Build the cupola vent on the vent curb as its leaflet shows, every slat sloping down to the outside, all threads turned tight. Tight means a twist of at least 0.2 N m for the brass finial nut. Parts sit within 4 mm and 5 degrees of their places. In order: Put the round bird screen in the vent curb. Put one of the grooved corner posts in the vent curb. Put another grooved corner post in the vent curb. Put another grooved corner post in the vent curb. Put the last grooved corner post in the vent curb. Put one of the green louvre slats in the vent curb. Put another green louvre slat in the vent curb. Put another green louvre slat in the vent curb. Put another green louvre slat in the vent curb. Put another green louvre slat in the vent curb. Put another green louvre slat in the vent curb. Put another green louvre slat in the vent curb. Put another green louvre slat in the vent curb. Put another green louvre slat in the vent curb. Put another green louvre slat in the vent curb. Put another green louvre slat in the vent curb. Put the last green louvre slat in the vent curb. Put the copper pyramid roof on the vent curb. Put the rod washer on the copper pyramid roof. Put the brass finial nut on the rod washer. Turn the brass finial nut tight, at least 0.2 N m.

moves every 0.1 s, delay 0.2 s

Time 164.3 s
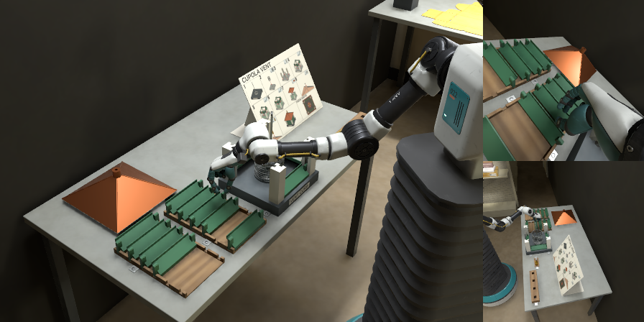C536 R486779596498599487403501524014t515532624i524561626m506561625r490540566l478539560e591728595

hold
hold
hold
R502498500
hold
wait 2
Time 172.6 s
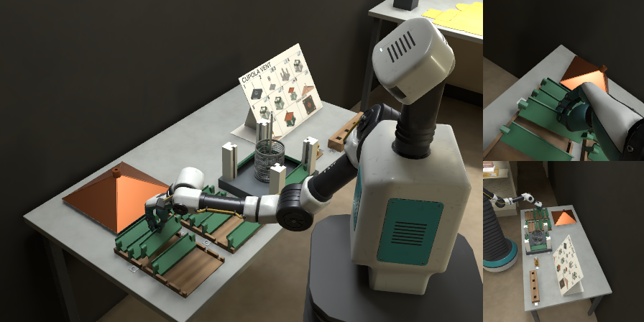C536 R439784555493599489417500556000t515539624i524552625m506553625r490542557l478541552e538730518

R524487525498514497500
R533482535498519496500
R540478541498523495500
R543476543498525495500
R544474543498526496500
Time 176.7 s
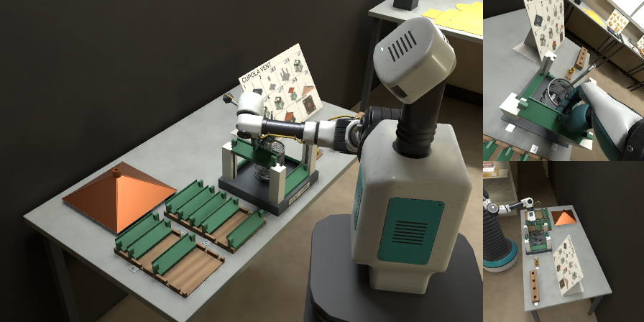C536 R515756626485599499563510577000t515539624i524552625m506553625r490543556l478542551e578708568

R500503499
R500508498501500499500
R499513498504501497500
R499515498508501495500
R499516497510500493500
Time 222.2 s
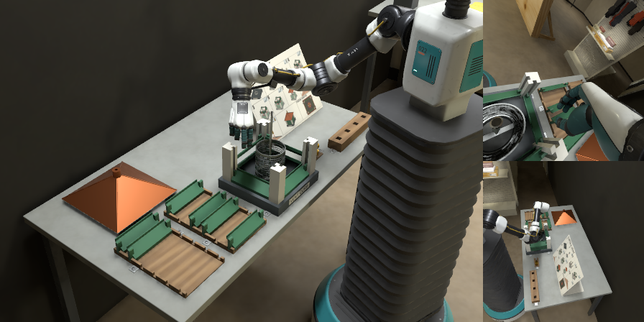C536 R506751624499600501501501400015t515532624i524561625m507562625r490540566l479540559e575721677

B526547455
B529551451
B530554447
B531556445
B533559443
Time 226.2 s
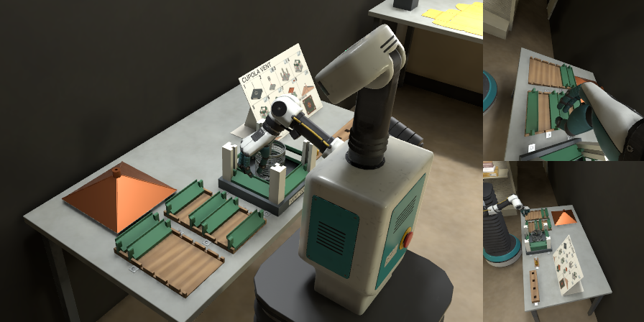C536 R512751585500600501407501464015t515532624i524561625m507562625r490540566l479540559e586722540

R491524490497525498500
R489530489496530499500
R490532490496533500500
R491533490496534501500
R492533490497533502500
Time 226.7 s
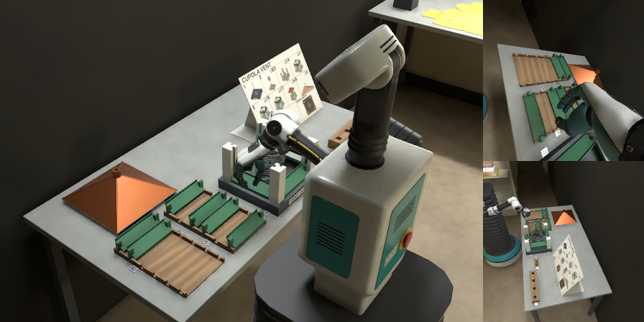C536 R508761581503600495400502497015t515532624i524561625m507562625r490540566l479540559e586729531

R494532491497529503500
R495531492497524503500
R497528494499516502500
R498524496500509501500
R499517498
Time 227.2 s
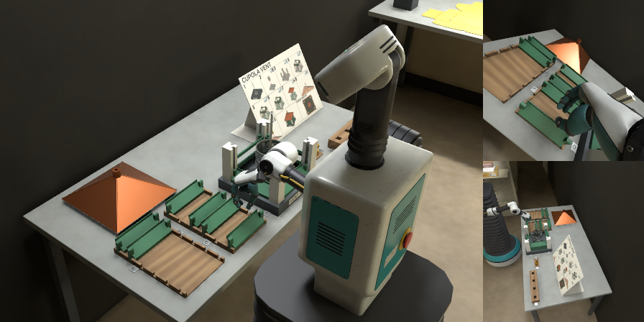C536 R504779576494599488413501549015t515532624i524561625m507562625r490540566l479540559e583738514

R500510499500501500500
R500504499
hold
R499499499
hold
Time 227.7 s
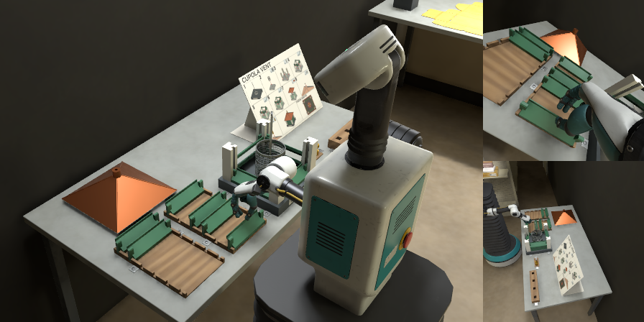C536 R504787576492599488417501556015t515532624i524561625m507562625r490540566l479540559e581740510

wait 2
R499503499
R499508499
R499512499501501500500
R499513499
R500512499
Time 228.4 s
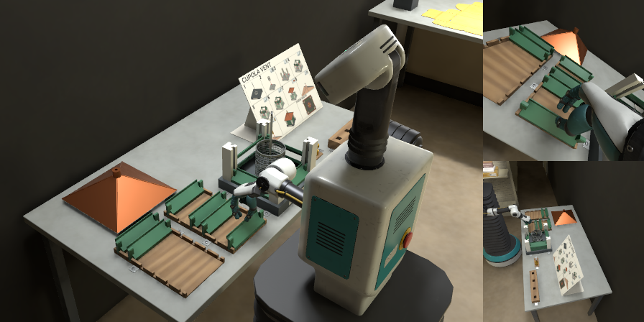C536 R503790576492599488417500556015t515532624i524561625m507562625r490540566l479540559e580740509

R500508500
hold
hold
hold
Rt500504500i500495500m500495500
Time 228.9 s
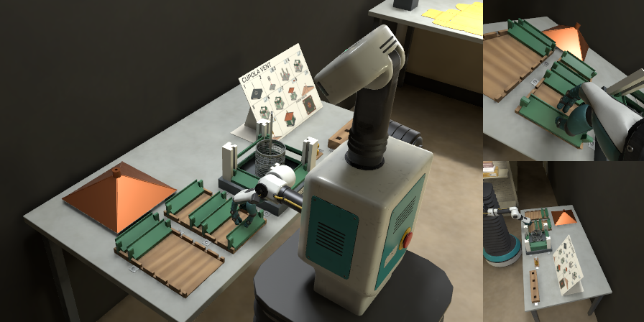C536 R503795576492599489418500557015t515532624i524561625m507562625r490540566l479540559e579740508

hold
Rt500504500i500495500m500494500
Rt500504500i500495500m500494500
Rt500504500i500495500m500494500
Rt500504500i500495500m500495500
Rt501500500i499498500m500499499
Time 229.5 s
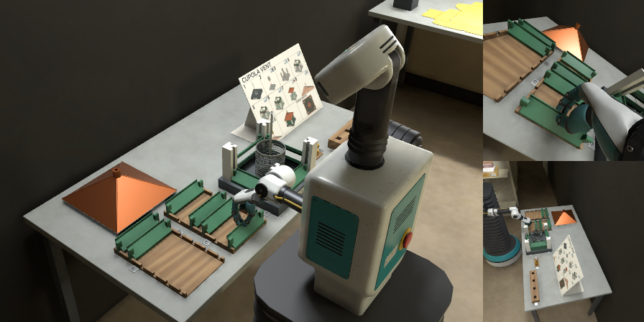C536 R503795576492599489418500557003t515537624i524555626m507554626r490540566l479540559e579740508

Rt501504498i499498499m499497498
Rt501509497i498496498m499496497r500500497l500500498
Rt501512496i499495498m499495498
R499497499i499495498m500495498l501500497
R499493499r500500497
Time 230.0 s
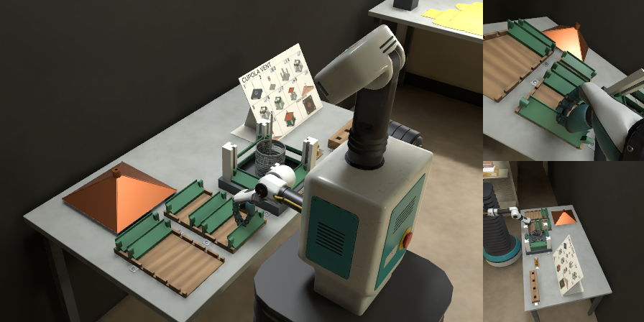C536 R503795576492599489418500557000t515538624i523553625m506552625r490540564l479540558e579740508

R499486499i499494498l501501498
R500478499r500500497l500500498
R500475499r500500497l500500498
R500476499
R500484499i498495498m499494497r500501497l500501498
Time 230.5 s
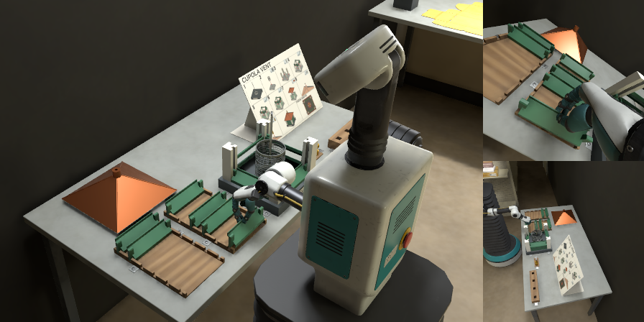C536 R503790576492599489418500557000t515539624i524552625m507552625r490540561l479540555e580740508

R500491499
hold
Rr499501499l500501498
hold
R501498500
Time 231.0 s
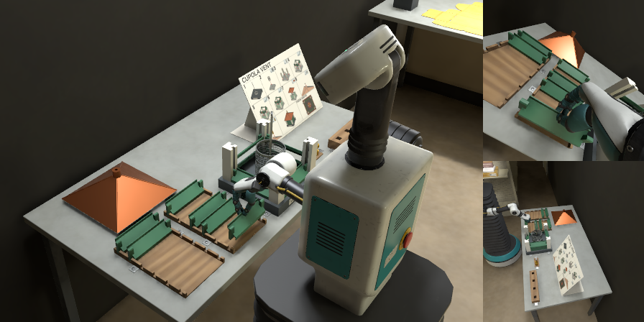C536 R503783576492599489418500557000t515539624i523552625m506552625r490542557l478541552e581740509

R508494501499500499500r500501499
R517487502498501497500
R531478504498503494500
R542470508497504492500
R548464515498503490500
R546460522499501489500
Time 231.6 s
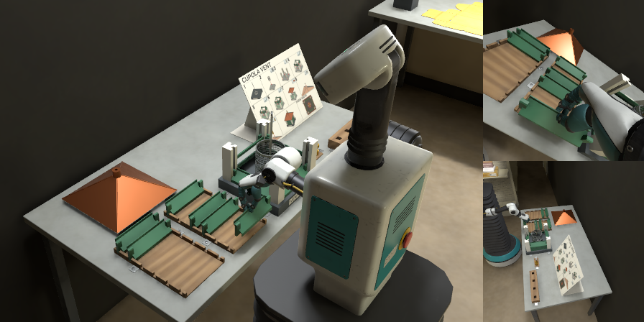C536 R510779577496599487419504558000t515539624i523552625m506552625r490542556l478542551e588738513

R539459530500499490500
R532459539501498491500
R526461547502497494500
R521463551502497498500t500510497m500495498r500501500
R517467556502498503500
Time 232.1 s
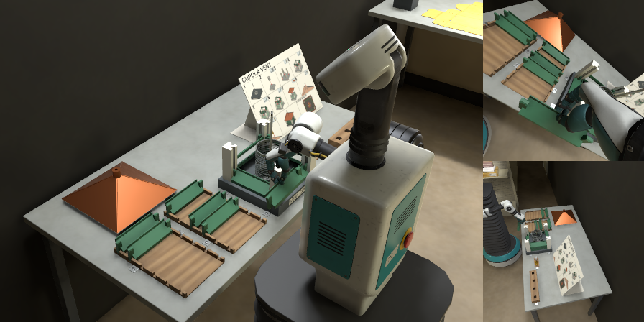C536 R534758593514598487422519559000t515539624i523552625m506552625r490542556l478542551e610717538

R515472558503499507500
R513479557504501510500
R511488550504502510500
R508500536503502508500
R504509519502501505500
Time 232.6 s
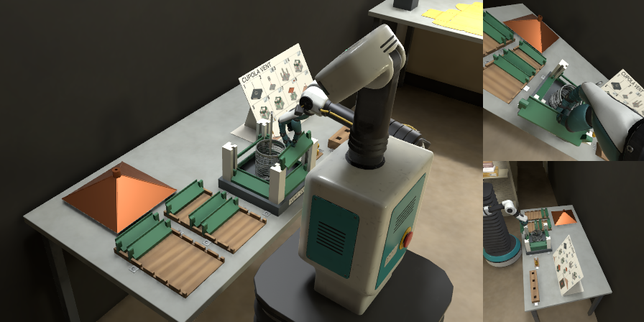C536 R543745622505600491419509558000t515539624i523552625m507552626r490543556l478542551e608703550

R501512507
R500509501
R500505499501500500500
hold
hold
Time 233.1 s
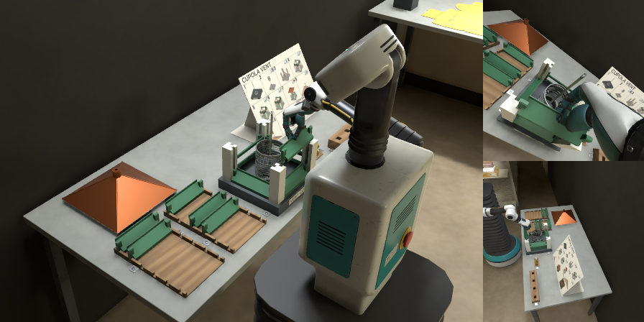C536 R544749630498600493420503560000t515539624i523552625m507552626r490543556l478542551e605705550

hold
R497499497502501499500
R496501496503501498500
R497504497
R499507498
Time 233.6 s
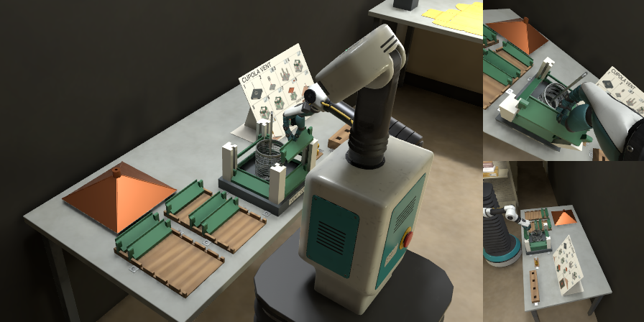C536 R544750630499600495420502560000t515539624i523552625m507552626r490543556l478542551e605706549

R498506497
R498503495t500511496i499496498m499495497
R498501497499500501500
R500502499498500502500
R501503500496500503500
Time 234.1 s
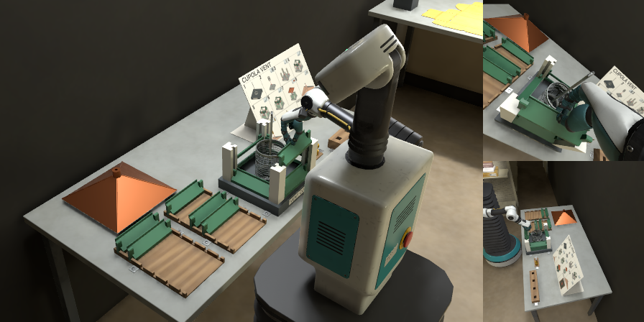C536 R543753629500600496420502560000t515539624i523552625m507552626r490543556l478542551e604708548

R502503501496500503500
R502502501
R501500500499500501500
hold
R500498499
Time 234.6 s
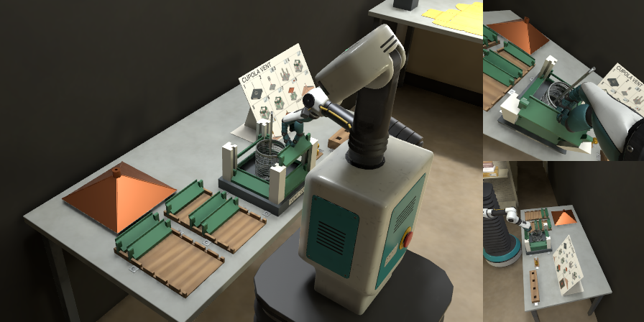C536 R543755630496600491420502560000t514539624i524553625m506552625r490543556l478542551e602707549

R500498499
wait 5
R501497498
hold
hold
hold
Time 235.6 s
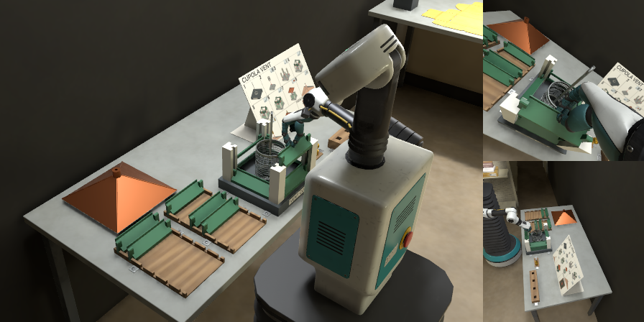C536 R544755630495599491420502560000t514539624i524553625m506552625r490543556l478542551e602707549

R500504498
R501509497501500502500
R501516497504500505500
R502520497506500508500
R502524496507500510500
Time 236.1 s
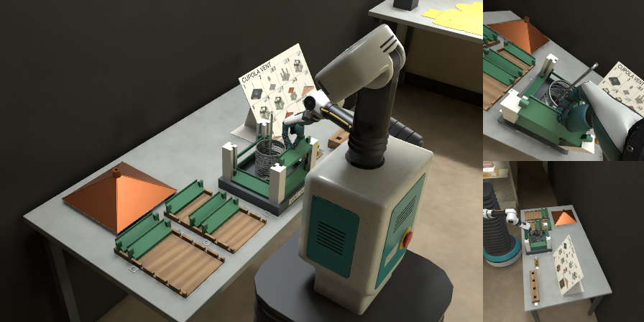C536 R544759630492599493420498560000t514539624i524553625m506552625r490543556l478542551e604708548

R502524496508500510500
R502524497507500508500
R501522498505500506500
R500516499
R499509498t500509497m499493496
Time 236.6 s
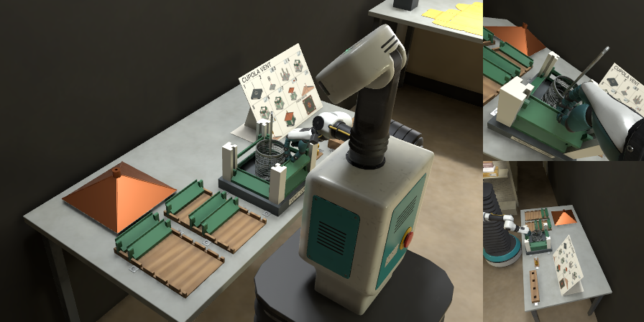C536 R544772629478597504422480559000t514539624i524553625m506553626r490543556l478542551e608712543

R499503499
hold
hold
hold
R500499498t500505498i500497499m500496498
Rt499500500i500499500m500499500
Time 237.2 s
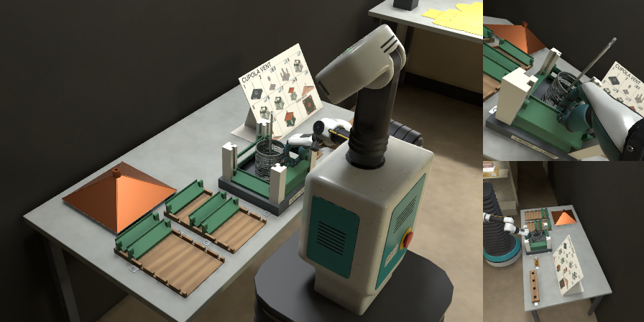C536 R544775629477597505422479559000t514539624i524554626m506553626r490543556l478542551e606713543

R501499497t500498500i500502500m500502500
R502498496t500495500i500504500m500504500
R502493496t500492500i500508500m500509499r500499502l500499501
R501485497i500507499r500500504l501497503
R501472498499500498500t501497500m500505499r500499504l500498505
R498463497497500496500i500501500m500501500r500497504
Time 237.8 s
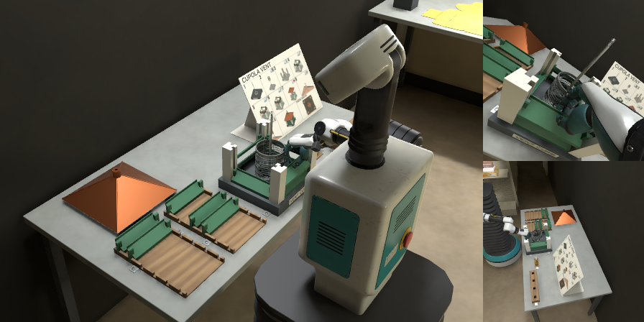C536 R545774629477597505422479559011t514534624i524560626m506560626r490543557l478541551e608713542

R490460494496499494500t501501501m500499500r500497504l500500502
R480467487495498492500r500499504l500501503
R466479478496498493500r500501504
R454491469497498494500r500500502
R447501464498499496500r500500502l501500501
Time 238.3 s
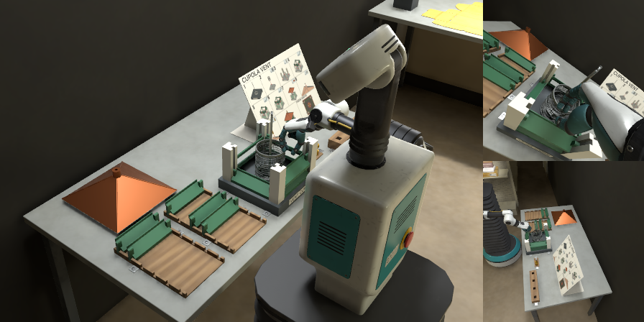C536 R540758625486599499419490558015t515532625i524562626m506562625r490540564l478540557e612707545

R444505462499500497500
R446511461500502498500
R448516461499503499500l500499501
R449521460498505500500
R450523461498506500500
